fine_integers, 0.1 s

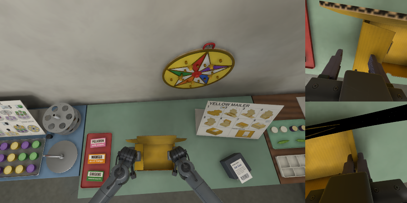R 234 -137 60, 1 -7 -100, 2 -100 7, 11. L 227 110 126, 0 0 -100, 2 -100 0, 61. Base. Head 0 69. Camera 216 0 1032, 36 0 -93, 0 -100 0
23396,-13708,6039,30718,328,67,1077,22675,11034,12650,-31370,-362,-4,6082,0,0,0,14,11991

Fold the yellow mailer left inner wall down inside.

23290,-13808,5736,30689,322,63,627,22772,9113,10769,-31723,-384,9,6094,-11,0,-1,40,11979
